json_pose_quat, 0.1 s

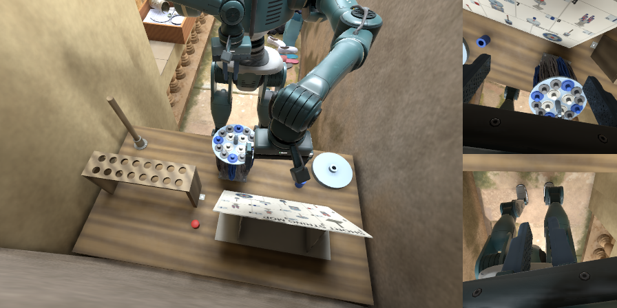R 277 -62 355, -1 0 -100, 14 -99 0, 20. L 608 58 373, 0 1 -100, 1 -100 -1, 110. Base. Camera 841 -40 841, -49 -1 -87, -5 100 2
{"right": {"position": [0.277, -0.062, 0.355], "rotation": [0.000, 0.998, 0.068, -0.007], "gripper": 0.020}, "left": {"position": [0.608, 0.058, 0.373], "rotation": [0.003, -1.000, -0.005, -0.001], "gripper": 0.110}, "base": [0.000, 0.000, 0.000]}

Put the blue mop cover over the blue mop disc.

{"base": [-0.021, -0.028, 0.033]}
